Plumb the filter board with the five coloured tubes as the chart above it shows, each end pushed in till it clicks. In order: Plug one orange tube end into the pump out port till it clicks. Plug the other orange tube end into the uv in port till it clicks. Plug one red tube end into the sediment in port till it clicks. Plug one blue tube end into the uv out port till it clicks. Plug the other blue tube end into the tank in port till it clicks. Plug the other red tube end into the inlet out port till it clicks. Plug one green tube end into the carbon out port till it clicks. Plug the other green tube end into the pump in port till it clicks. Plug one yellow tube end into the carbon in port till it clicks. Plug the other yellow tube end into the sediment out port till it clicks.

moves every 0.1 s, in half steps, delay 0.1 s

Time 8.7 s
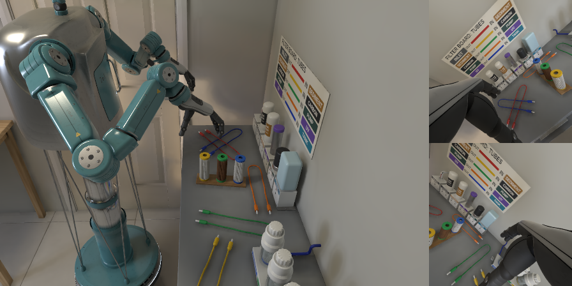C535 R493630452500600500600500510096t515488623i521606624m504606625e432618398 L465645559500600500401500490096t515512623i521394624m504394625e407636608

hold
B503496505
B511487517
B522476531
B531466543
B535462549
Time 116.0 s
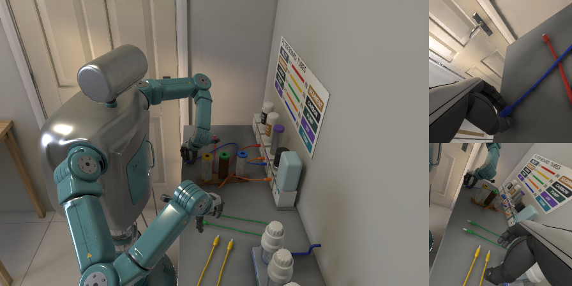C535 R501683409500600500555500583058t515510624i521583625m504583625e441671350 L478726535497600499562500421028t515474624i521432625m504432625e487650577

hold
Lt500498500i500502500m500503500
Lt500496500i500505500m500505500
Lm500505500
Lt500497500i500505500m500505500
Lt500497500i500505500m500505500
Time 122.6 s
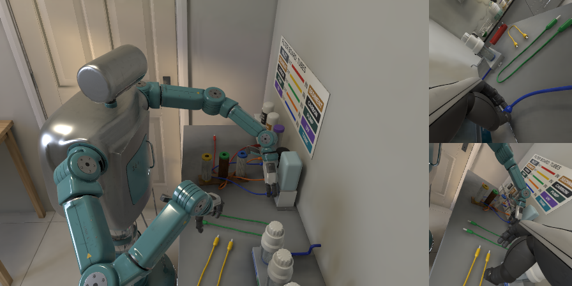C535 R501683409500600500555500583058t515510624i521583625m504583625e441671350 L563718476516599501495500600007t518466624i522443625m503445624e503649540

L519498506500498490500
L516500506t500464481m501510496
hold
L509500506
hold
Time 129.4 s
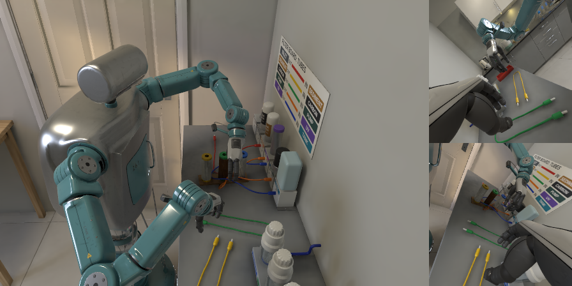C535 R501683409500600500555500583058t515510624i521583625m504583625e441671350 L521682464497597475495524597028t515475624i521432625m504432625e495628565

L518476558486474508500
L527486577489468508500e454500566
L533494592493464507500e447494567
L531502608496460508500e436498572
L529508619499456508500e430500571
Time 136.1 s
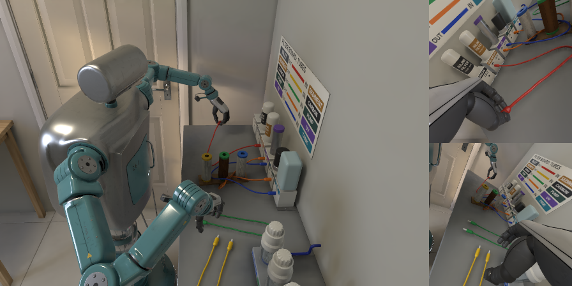C535 R501683409500600500555500583058t515510624i521583625m504583625e441671350 L516708596493599508413490549008t515465624i520442625m502442625e432644605

L546506517508554504500
L538506512505542504500
L519504506504524502500
hold
hold
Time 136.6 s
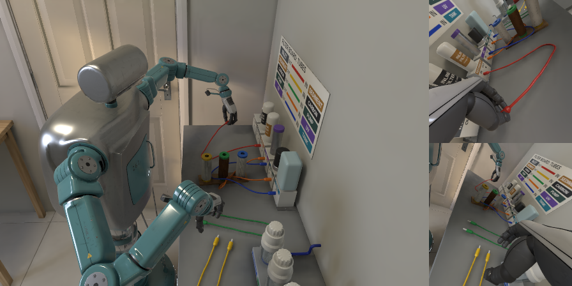C535 R501683409500600500555500583058t515510624i521583625m504583625e442671350 L525710600494599514437485576008t515465624i520442625m502443625e447641603

hold
hold
B499504495
B495514482
B490528464
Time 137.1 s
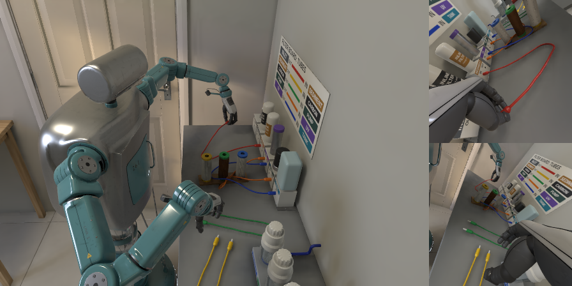C535 R500683409500600500556500583058t515510624i521583625m504583625e441671350 L525710600494599515437485576008t515465624i520442625m502443625e448641604

L501502504 B486540450
Lt504464481m503515492 B485545444
B486542446
B489533457
B494519475
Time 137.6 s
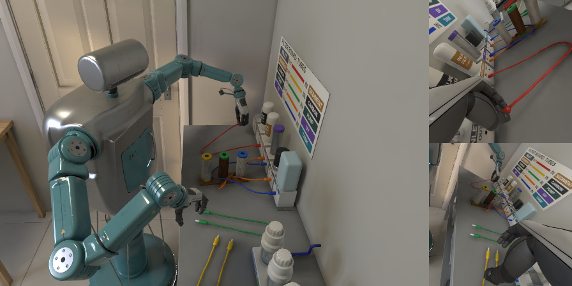C535 R485683415500600500569500572058t515510624i521583625m504583625e416671366 L543710598497599515452485586008t515465624i520442625m506442625e467641615

hold
hold
hold
hold
hold
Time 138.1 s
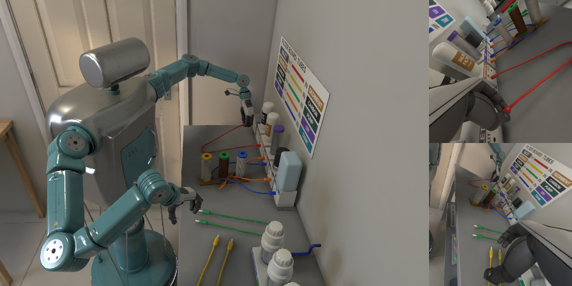C535 R482683415500600500573500569058t515510624i521583625m504583625e411671371 L547710596497599516456485588008t515465624i521442625m507442625e473641616

hold
hold
L494500509501508502500
L487502519504518502500
L481506525505530504500
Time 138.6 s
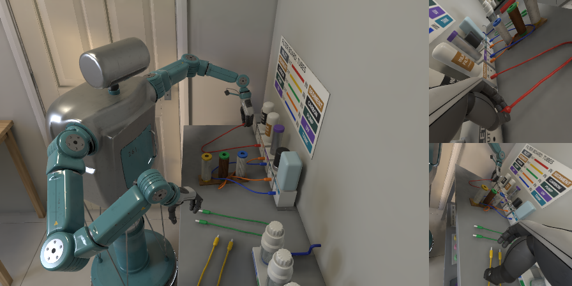C535 R482683416500600500573500569058t515510624i521583625m504583625e411671371 L547710597497599516457484589008t515465624i521442625m507442625e473641617

L481508528507538507500
L486516532509544506500
L496524532511542505500
L518530522507528503500
L538530510
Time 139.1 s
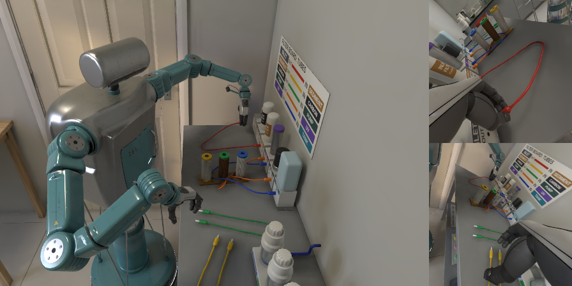C535 R482683416500600500573500569058t515510624i521583625m504583625e411671371 L543713605500597524489477597008t515465624i521442625m507442625e477640614

L542520505501502502500
L534508503
L520500501
L510500500
L503500500502500499500
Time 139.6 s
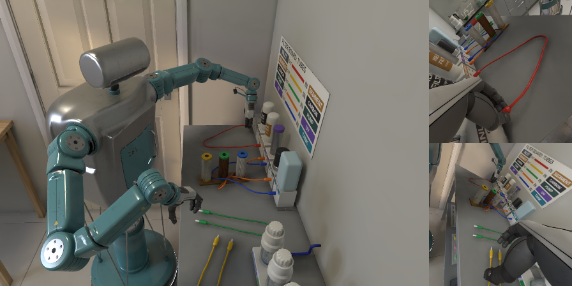C535 R482683416500600500573500569058t515510624i521583625m504583625e411671371 L552717606500597525494476597008t515465624i521442625m507442625e489642605

L500500500t505464481
hold
hold
hold
L504502499
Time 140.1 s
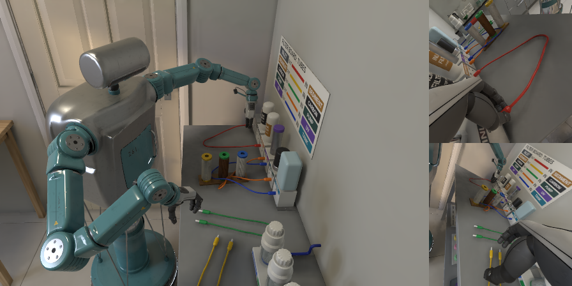C535 R482683416500600500573500569058t515510624i521583625m504583625e411671371 L552717606500597525494475597008t516465624i521442625m507442625e489642605

L507502500499500498500
L512502499
L513500501
L512500499
L510500500m498516491
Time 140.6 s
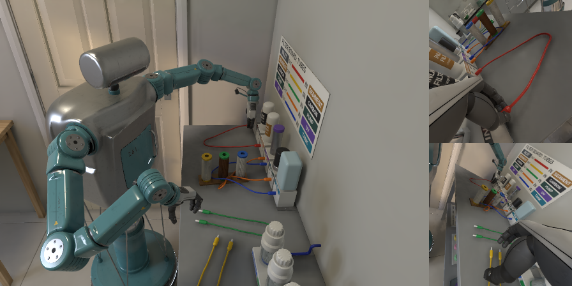C535 R482683416500600500573500569058t515510624i521583625m504583625e411671371 L554718606501597525494475597008t516465624i521442625m507442625e491643603

hold
hold
Lm500515492
hold
hold
L510498500
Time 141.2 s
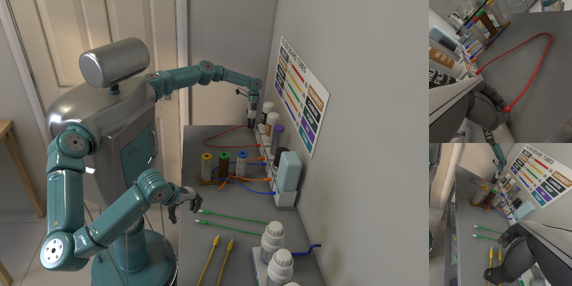C535 R481683416500600500573500569058t515510624i521583625m504583625e411671371 L555718606501597525495475597008t516465624i521442625m506443625e493643602

L516498501500500497500
L516498501501502492500
L514500502502502489500
L511498502
L510498500501500494500
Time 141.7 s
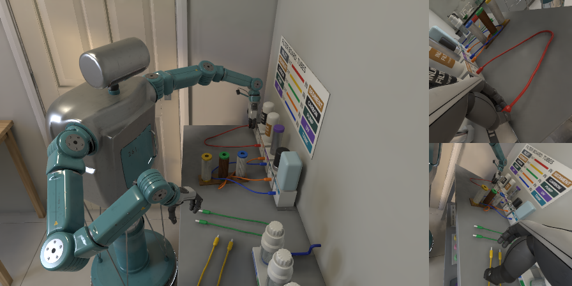C535 R481683416500600500573500569058t515510624i521583625m504583625e411671371 L557718606504597525495475597008t517465624i521442625m506443625e493644602

hold
hold
hold
L504498502500498503500t500481493i500513495m499508496
L500500503497498507500t500501500i500501500m500501500
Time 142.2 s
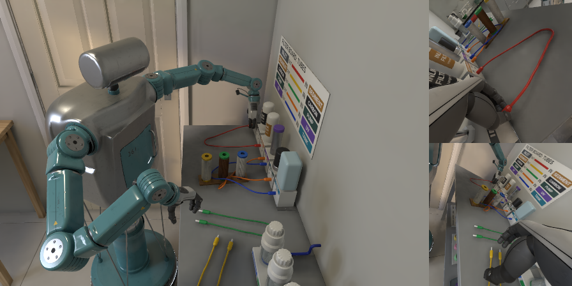C535 R481683416500600500573500569058t515510624i521583625m504583625e411671371 L557718606505597525495475597008t518465624i521442625m506443625e492643602

L500500503499498506500i500499500m500499500
L497500502t500501500i499498500m501498500
L487504502502500496500t500501500i499498500m500498500
L474508501500502490500t500502500i500498500m500498500
L467508501501504487500t499504500i500496500m499495500
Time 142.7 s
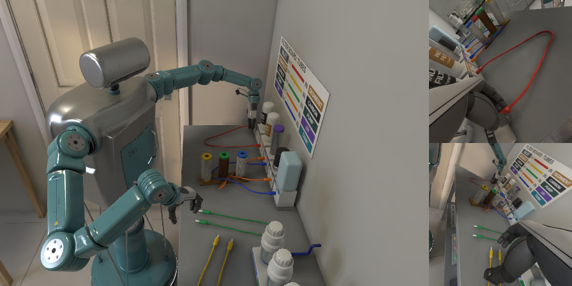C535 R482683416500600500573500569058t515510624i521583625m504583625e411671371 L554719606505597525494475597014t518468624i521439626m506439626e489643605

L468508500501504487500t498503500m499495500
L482504498500502493500m498496500
L493502497m499499500
hold
Lt499497500i500503500m500503500
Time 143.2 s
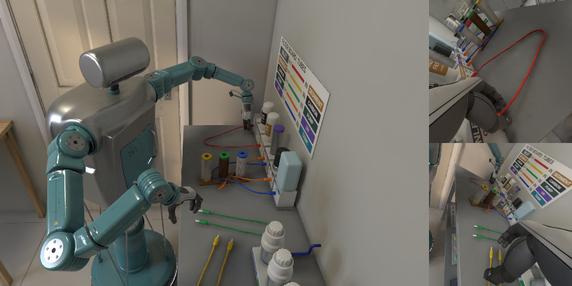C535 R482683416500600500573500569058t515510624i521583625m504583625e411671371 L550720606511596525494475597021t516471624i521435626m504434626e482642611

Lt499496500i500506500m500505500
Lt500496500m500505500
Lt500496500i500506500m500506500
Lt500496500i500506500m500506500
Li500506500m500506500
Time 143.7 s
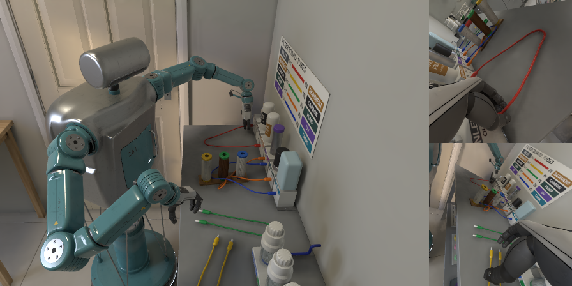C535 R482683416500600500573500569058t515510624i521583625m504583625e411671371 L550720606511596525494475597008t515465624i521443626m504442626e482642611

Lt500496500i500507499m500500499
Lt500496500i500507499
Lt500495500i500507499
Li500504499
Lt501486495i499510496m500505498
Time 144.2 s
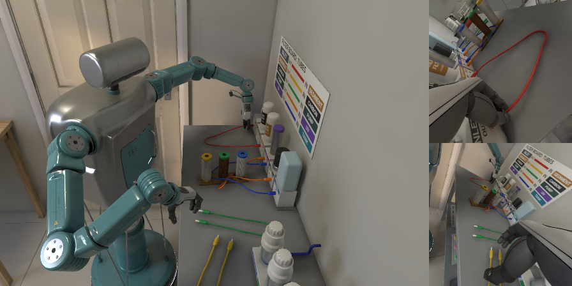C535 R482683416500600500573500569058t515510624i521583625m504583625e411671371 L550720606511596525494475597005t515464625i521447626m504442625e482642611

Lt502475490i498519492m500509497
L501500502t503471487i498521490m500510496
L506498501t502478491i498516493m500507497
L512494499t502479492m500506498
L519492499t503476490i501518492m500507497
L525492497t505474489i503520492m501508497
